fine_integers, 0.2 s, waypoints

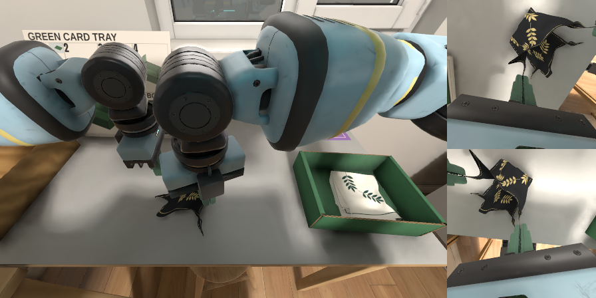R 397 29 863, 1 0 -100, 35 -94 1, 2. L 476 144 848, 0 0 -100, -100 -4 0, 2. Base. Head 0 46. Camera 241 0 1153, 70 0 -72, 0 -100 0
39695,2862,86318,30871,5625,132,161,47600,14404,84759,22635,-21757,11,150,0,0,0,-10,7986

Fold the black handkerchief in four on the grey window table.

39465,2910,86100,30967,5196,81,0,47406,14439,84630,22775,-21581,-16,0,-1,-12,-1,-10,7978
